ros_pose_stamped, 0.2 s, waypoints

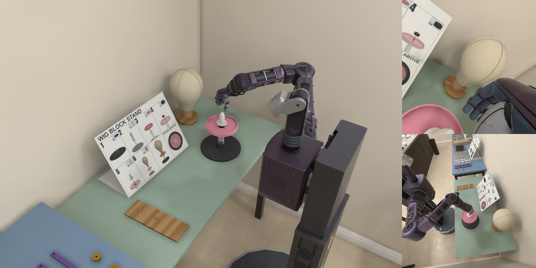R 477 -277 255, 4 1 -100, 93 -37 4, 33, tips 13 16 105, 18 62 105, 3 62 106, -10 62 102, -23 63 91. Base. Camera -241 983 1288, 42 -64 -64, -83 -55 0
pose: {position: {x: 0.4768, y: -0.2765, z: 0.2546}, orientation: {x: 0.827, y: 0.562, z: 0.018, w: 0.009}}
gripper: {position: 0.0331}
thumb: {thumb_x: 0.0125, thumb_y: 0.0163, thumb_z: 0.1045}
index: {index_x: 0.0180, index_y: 0.0623, index_z: 0.1052}
middle: {middle_x: 0.0033, middle_y: 0.0618, middle_z: 0.1056}
ring: {ring_x: -0.0101, ring_y: 0.0617, ring_z: 0.1024}
little: {little_x: -0.0231, little_y: 0.0634, little_z: 0.0914}
base: {forward: 0.0000, left: 0.0000, turn_left: 0.000}

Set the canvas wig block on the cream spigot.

pose: {position: {x: 0.4766, y: -0.2766, z: 0.2591}, orientation: {x: 0.827, y: 0.562, z: 0.018, w: 0.009}}
gripper: {position: 0.0326}
thumb: {thumb_x: 0.0121, thumb_y: 0.0162, thumb_z: 0.1046}
index: {index_x: 0.0179, index_y: 0.0621, index_z: 0.1052}
middle: {middle_x: 0.0033, middle_y: 0.0614, middle_z: 0.1055}
ring: {ring_x: -0.0101, ring_y: 0.0619, ring_z: 0.1024}
little: {little_x: -0.0228, little_y: 0.0632, little_z: 0.0921}
base: {forward: 0.0001, left: -0.0001, turn_left: 0.000}
